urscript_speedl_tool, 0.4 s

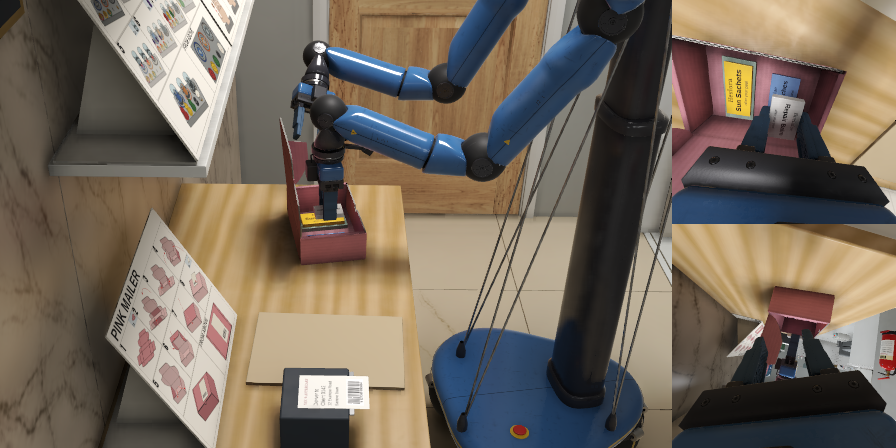R -55 918 1837, -8 57 -82, 91 37 17, 50. L -9 966 1591, 0 100 0, 18 0 -98, 39. Base. Camera 1061, 0 53 85, 100 -1 0

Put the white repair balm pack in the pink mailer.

speedl(in_tool([0.000, 0.000, 0.000, 0.00, 0.00, 0.00]), a=5) # right
rq_move(121) # right
speedl(in_tool([0.002, 0.000, 0.133, 0.00, 0.00, 0.00]), a=5) # left
rq_move(173) # left
set_base([0.000, 0.000, 0.000])
